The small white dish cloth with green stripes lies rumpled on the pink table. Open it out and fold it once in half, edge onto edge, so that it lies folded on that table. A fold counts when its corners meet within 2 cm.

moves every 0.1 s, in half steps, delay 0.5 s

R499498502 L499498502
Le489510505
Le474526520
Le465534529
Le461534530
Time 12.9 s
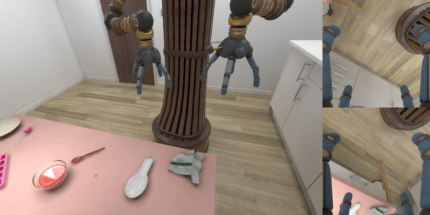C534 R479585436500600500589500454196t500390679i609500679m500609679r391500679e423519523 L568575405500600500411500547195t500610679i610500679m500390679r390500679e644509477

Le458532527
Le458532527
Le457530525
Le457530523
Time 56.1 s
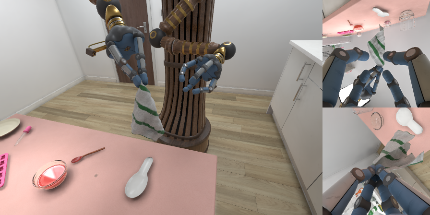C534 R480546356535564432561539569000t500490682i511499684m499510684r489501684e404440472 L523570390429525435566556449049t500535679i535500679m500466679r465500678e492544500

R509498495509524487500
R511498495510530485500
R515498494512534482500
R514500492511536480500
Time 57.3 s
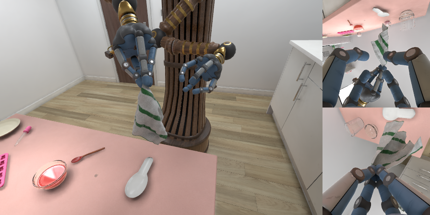C534 R483546352519568429594509534000t500490682i511499684m499510683r489501684e407447468 L523570390429526435566556449049t500535679i535500679m500466679r465500678e492544500

R512498492511538480500
R512496490511538480500
R512498490513536480500e528518482
R512498492513538480500e532514481
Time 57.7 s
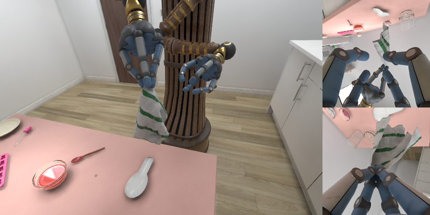C534 R486546350511572431599491506000t500490682i510499684m499510683r489500684e410451465 L523570390429526435566556449049t500535679i535500679m500466679r465500678e492544500

R512496492511538480500e527518484
R514496492511536480500e529520484
R510498491511538480500e531520483
R510496491511538480500e531522483
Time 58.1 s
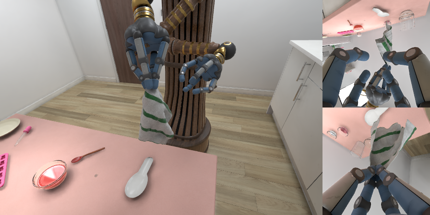C534 R488546347504577436594476477000t500490682i510499684m499510683r489500684e415455462 L523570390429526435566556449049t500535679i535500679m500466679r465500678e492544500

R510498493511534480500e527516486
R511498495510530483500
R507496494508524485500
R505498496505518490500
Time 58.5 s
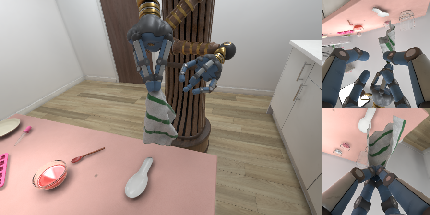C534 R490546345499583444579466450000t500490682i510500684m498510683r489500684e421458458 L523571390429526435566556449049t500535679i535500679m500466679r465500678e492544500

R502498499503510495500 L499498502
hold
hold
hold
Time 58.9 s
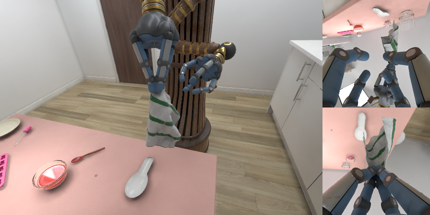C534 R492546344498587451559461429000t500490682i510500684m498510683r489500684e426461455 L523570390429525435566556449049t500535679i535500679m500466679r465500678e492544500

hold
hold
hold
R499496502
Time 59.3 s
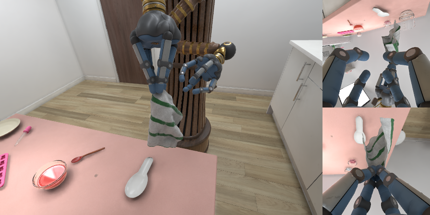C534 R493546343498588453553461425000t500490682i510500684m498510683r489500684e428462454 L523570390429525435566556449049t500535679i535500679m500466679r465500678e492544500

hold
hold
hold
hold
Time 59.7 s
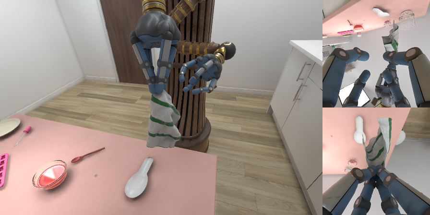C534 R493546343498588453553461425000t500490682i510500684m498510683r489500684e428462454 L523570390429525435566556449049t500535679i535500679m500466679r465500678e492544500

hold
hold
R499498504500510500500
R498498509500520500500
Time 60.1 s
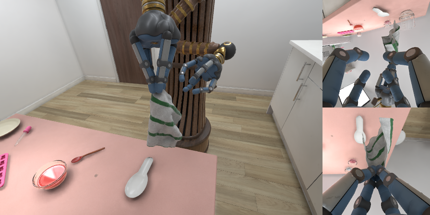C534 R493546343498588453553461425000t500490682i510500684m498510683r489500684e428462454 L523570390429525435566556449049t500535679i535500679m500466679r465500678e492544500

R499498511500530500500
R499498513500536500500e530496489
R500498515500542500500e538494487
R496496516500546500500e540498487
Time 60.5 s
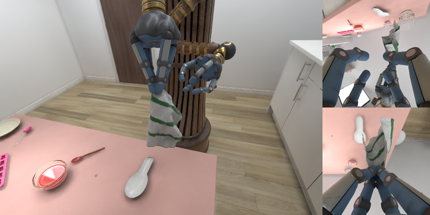C534 R492546343498588453552461424000t500490682i510500684m498510683r489500684e428462454 L523570390429525435566556449049t500535679i535500679m500466679r465500678e492544500

R496496516500546500500e542504486
R496498514500546500500e542506488
R496500516500546500500e544508487
R496498516501546502500
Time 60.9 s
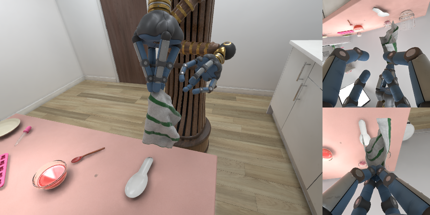C534 R492546345487588455533461414000t500490682i510500684m498509683r489500684e432461453 L523570390429525435566556449049t500535679i535500679m500466679r465500678e491544500

R496498516501544502500
R496498516500544500500
R494498514500546500500
R494498514501546502500e554516491
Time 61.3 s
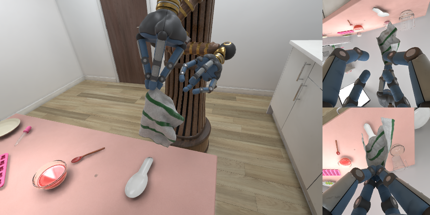C534 R490546348473588462501461408000t500490682i510500684m498509683r488500684e440460451 L523570390429525435566556449049t500535679i535500679m500466679r465500678e491544500

R496500514501542502500e552510493
R497498511498538501500
R496498509498530501500
R496496509500520500500
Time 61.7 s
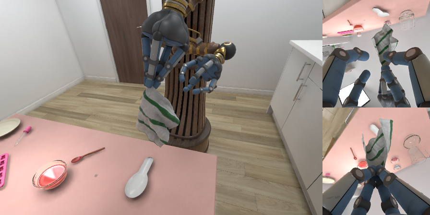C534 R489546351462589474470461413000t500490682i510500684m498509683r488499684e448462448 L523570390429525435566556449049t500535679i535500679m500466679r465500678e491544500

R496496507501510502500
hold
hold
hold
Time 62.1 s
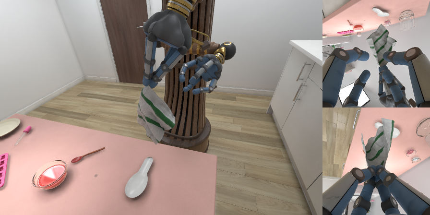C534 R488546354455588486446461426000t500490682i510500684m498509683r488499684e458464447 L523571390429525435566556449049t500535679i535500679m500466679r465500678e492543500

hold
hold
hold
L500500500502500499500
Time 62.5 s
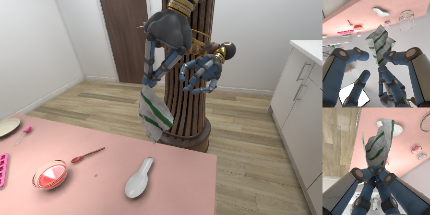C534 R487546354454588490441461429000t500490682i510500684m498509683r488499684e461466446 L523571390429525435566556449049t500535679i535500679m500466679r465500678e492544500

L499500498504500499500
R499498502499502498500 L498500494506500498500e509512502
L498502492508500498500e513516502
R499498504500500500500 L499502490510500497500e515516500
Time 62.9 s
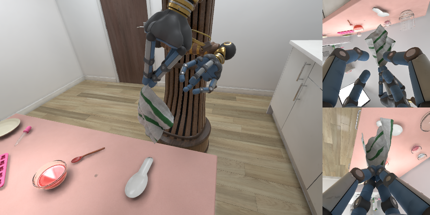C534 R487546354454588490441461429000t500490682i510500684m498509683r488499684e461466446 L523571390428525435566556449049t500535679i535500679m500466679r465500678e492544500

R499498504 L499502488512500497500e516516498
L498504486513500496500e518520499
L498504484513498496500e521522500
L497504482515496496500e523524500
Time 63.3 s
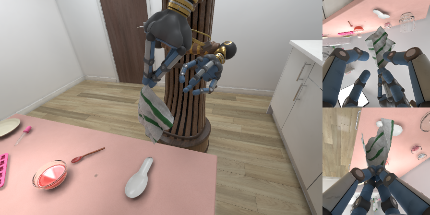C534 R487546354454588490440461430000t500490682i510500684m498509683r488499684e461466446 L523571389429528436566557451049t500535679i535500679m500466679r465500678e492545500

L496504480517496495500e527526499
L496504478519494493500e529526498
L496502478518492491500e531526499
L498502478518492491500e535530498
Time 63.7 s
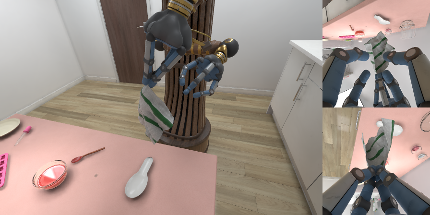C534 R487546354454588490441461429000t500490682i510500684m498509683r488499684e461466446 L523573385429536439568560457049t500535679i535500679m500466679r465500678e496549500

L496502478518490491500e539530497
L495500476518486489500e539530499
L493498477515484487500e544532500
L494498479515484485500e546532499
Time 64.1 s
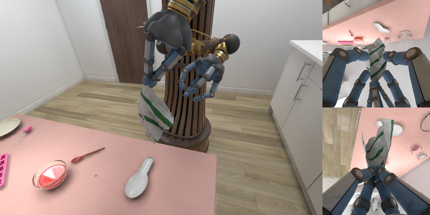C534 R487546354454588490441461429000t500490682i510500684m498509683r488499684e461466446 L522574380434548442572562468049t500535679i535500679m500466679r465500678e502554500

L492496479512482484500e547530497
L491494482510480485500e549530498
L491490482506478486500e553532497
L489488484502476485500e555530497
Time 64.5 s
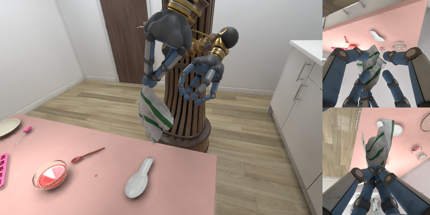C534 R487546354454588490441461429000t500490682i510500684m498509683r488499684e461466446 L522575375443561445579559483049t500535679i535500679m500466679r465500678e510561500

L486486487498474486500e557528496
L483482490494474487500e559526496
L479480493492476486500e560524493
L478478496488476487500e562522493
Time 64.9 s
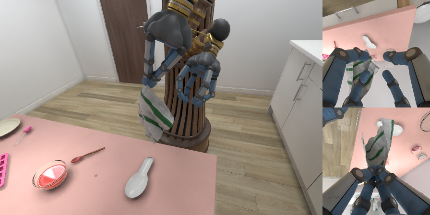C534 R487546354454588490441461429000t500490682i510500684m498509683r488499684e461466446 L521575370459572444586550500049t500535679i535500679m500466679r465500678e520567500

L475478499483478490500e562522493
L470476504477480494500e563520495
L469474509476480496500e564518492
L472472510473484499500e568514489
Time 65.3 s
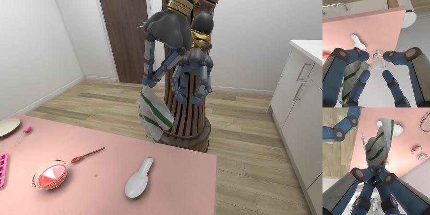C534 R487546354454588490441461429000t500490682i510500684m498509683r488499684e461466446 L518572366478575437590541517049t500535679i535500679m500466679r465500678e533574500

L476476511471488500500e568512489
L480480510472490504500e568510489
L488482508473494506500
L493486504473498508500
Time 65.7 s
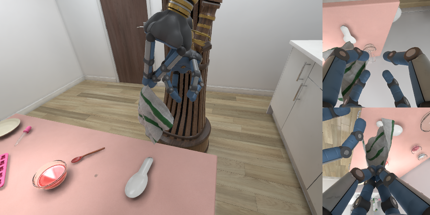C534 R487546354454588490441461429000t500490682i510500684m498509683r488499684e461466446 L513567365495567426589537527049t500535679i535500679m500466679r465500678e547579498

L495490504475500507500
L499494504477502509500e566502492
L502498506480506510500
L506504507482506509500e565496496
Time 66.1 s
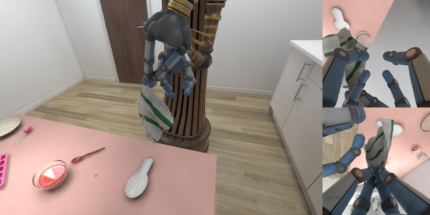C534 R487546354454588490441461429000t500490682i510500684m498509683r488499684e461466446 L509562366502550413585544527049t500535679i535500679m500466679r465500678e562581496

L504506507484508509500e560494499
L507508509486508508500
L507512510490508507500
L508514512491510507500
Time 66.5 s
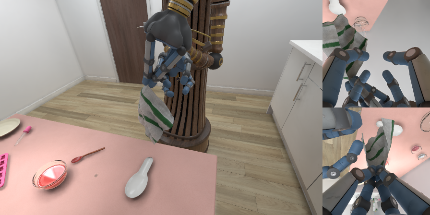C534 R487546354454588490441461429000t500490682i510500684m498509683r488499684e461466446 L508560366499533406583553518049t500535679i535500679m500466679r465500678e578582493

L508516512492510509500
L506516515494510508500e543490506
L506518515495508505500
L505518517497508505500
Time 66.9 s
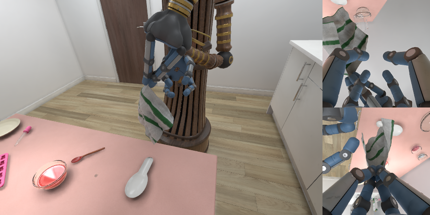C534 R487546354454588490441461429000t500490682i510500684m498509683r488499684e461466446 L509561367492522403579560508049t500535679i535500679m500466679r465500678e593581493

L505518517497508505500
L507516517497508505500
L504516515499508504500
L504514515501506504500
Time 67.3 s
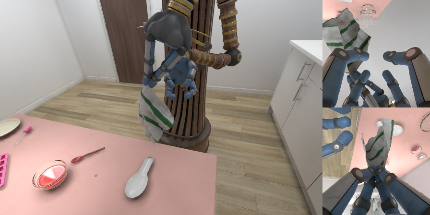C534 R487546354454588490441461429000t500490682i510500684m498509683r488499684e461466446 L511565370484517403576565499049t500535679i535500679m500466679r465500678e606578493

L504512513501506502500
L503508512501504502500
L503508510501504502500
L502506508
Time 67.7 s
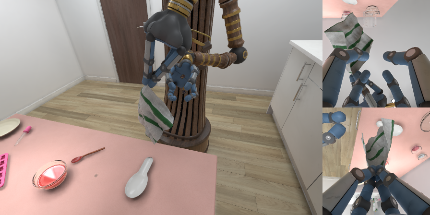C534 R487546354454588490441461429000t500490682i510500684m498509683r488499684e461466446 L512569373478514403573568493049t500535679i535500679m500466679r465500678e614576494

L502502506
hold
L499498504
hold
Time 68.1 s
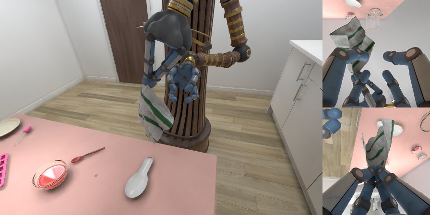C534 R487546354454588490441461429000t500490682i510500684m498509683r488499684e461466446 L513572375474514404571570491049t500535679i535500679m500466679r465500678e620574495

hold
hold
hold
hold
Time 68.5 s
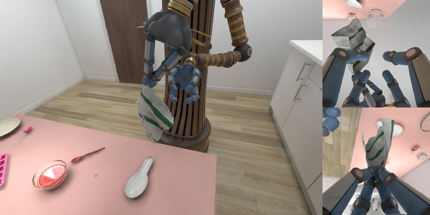C534 R487546354454588490441461429000t500490682i510500684m498509683r488499684e461466446 L513573376474514405571570491049t500535679i535500679m500466679r465500678e621573495

L497498503
hold
hold
L499498502498500501500
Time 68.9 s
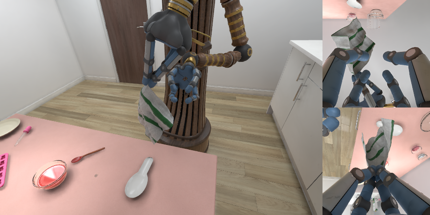C534 R487546354454588490441461429000t500490682i510500684m498509683r488499684e461466446 L513573376474514405571570491049t500535679i535500679m500466679r465500678e621573495

L494502493493500496500
L488508480487498489500
L483514469479496485500
L479516462472496481500
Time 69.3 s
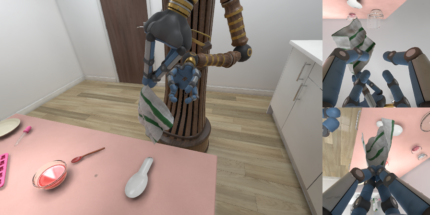C534 R487546354454588490441461429000t500490682i510500684m498509683r488499684e461466446 L513573376474514405571570491049t500535679i535500679m500466679r465500678e621573495

L478516459468496476500
L477516457468496476500
L480512452476498482500e440514486
L481508449487500491500e438514488
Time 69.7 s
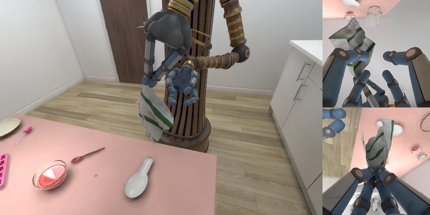C534 R487546354454588490441461429000t500490682i510500684m498509683r488499684e461466446 L511574372475509404575565487049t500535679i535500679m500466679r465500678e618574495

L485500454495500497500e442512494
L490496465
L495496483
L499498496
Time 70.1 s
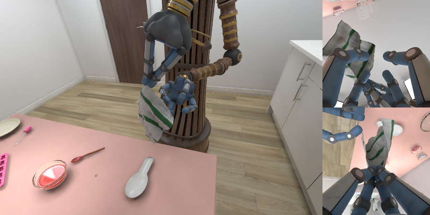C534 R487546354454588490441461429000t500490682i510500684m498509683r488499684e461466446 L506577362478491403585548476049t500535679i535500679m500466679r465500678e607578494

L501496502
hold
hold
hold
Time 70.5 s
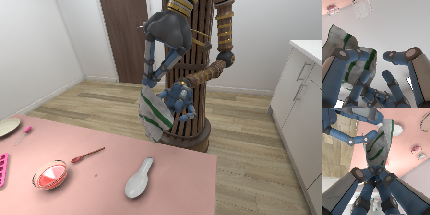C534 R487546354454588490441461429000t500490682i510500684m498509683r488499684e461466446 L503578353478487403586545475049t500535679i535500679m500466679r465500678e596580492

L498496494t500495500i496500500m500505500r504500500
L496494487
L496494485t500495500i496500500m500505500r504500500
L496496487t500495500i496500500m500506500r504500500
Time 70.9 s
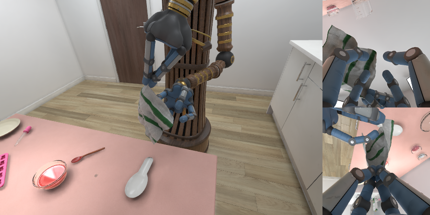C534 R487546354454588490441461429000t500490682i510500684m498509683r488499684e461466446 L504578352478488403586545475049t500535679i535500679m500466679r465500678e595581492

L496496485t500495500i496500500m500505500r504500500
L496496487t500495500i496500500m500506500r504500500
L498496492t500495500i495500500m500506500r504500500
Lt500495500i495500500m500506500r504500500
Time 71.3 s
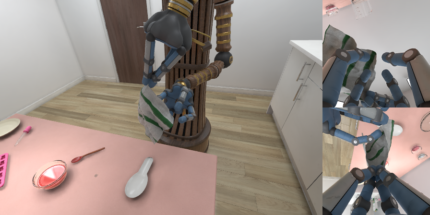C534 R487546354454588490441461429000t500490682i510500684m498509683r488499684e461466446 L503577350478488403586545475041t500530679i532500679m500469679r468500678e593581493

Lt500495500i495500500m500506499r504500500
Lt500495500i495500500m500506499r505500500
Lt500495500i495500500m500506500r505500500
Lt500495500i495500500m500505500r505500500
